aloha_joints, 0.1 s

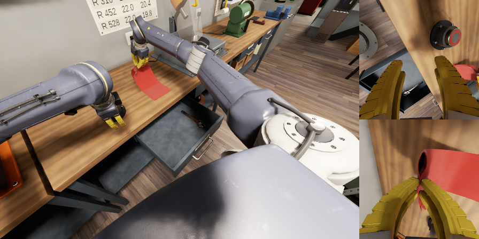R joints 78 27 -63 53 -142 91 72, 861 -300 1030, 39 9 -92, -90 -18 -40, 1. L joints 81 13 -78 120 113 -133 52, 508 -34 1063, 38 -4 -93, 92 -9 38, 67. Camera 80 -44 1477, 49 -36 -79, -59 -81 0
[1.407, 0.234, -1.365, 2.087, 1.964, -2.315, 0.911, 0.61, 1.355, 0.476, -1.098, 0.923, -2.486, 1.595, 1.264, 0.01]

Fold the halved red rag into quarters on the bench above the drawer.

[1.406, 0.234, -1.365, 2.087, 1.964, -2.315, 0.911, 0.60, 1.393, 0.369, -1.087, 0.692, -2.466, 1.524, 1.180, 0.01]
